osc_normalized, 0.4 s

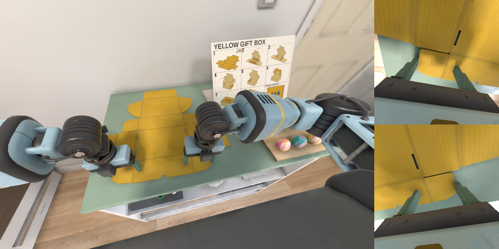R 394 -100 17, 0 7 -100, -7 -100 -7, 86. L 409 159 16, 0 -6 -100, -4 -100 6, 86. Base. Head -12 50. Camera 207 -16 454, 63 -13 -77, -21 -98 0

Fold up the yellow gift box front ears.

[0.002, 0.033, 0.144, 0.000, 0.000, 0.000, -0.53, -0.003, -0.037, 0.141, 0.000, 0.000, 0.000, -0.53, 0.000, 0.000, 0.000, 0.000, 0.000]
